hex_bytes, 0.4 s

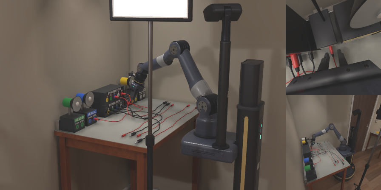R -71 702 2666, -34 92 17, 47 0 88, 28. Base. Camera 1563, 0 25 97, 100 0 0

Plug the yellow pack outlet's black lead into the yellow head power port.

7039B667E692805B7FBDA800800800
